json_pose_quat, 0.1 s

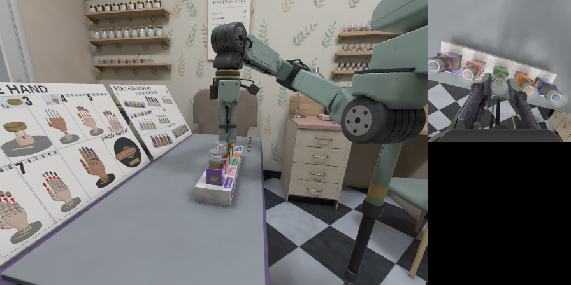R 581 -17 131, 0 0 -100, 28 -96 0, 32. Base. Camera 497 505 263, 21 -94 -28, -97 -22 1
{"arm": {"position": [0.581, -0.017, 0.131], "rotation": [0.001, 0.990, 0.141, 0.000], "gripper": 0.032}, "base": [0.000, 0.000, 0.000]}

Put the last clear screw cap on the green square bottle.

{"arm": {"position": [0.581, -0.017, 0.130], "rotation": [0.001, 0.996, -0.086, 0.000], "gripper": 0.000}}
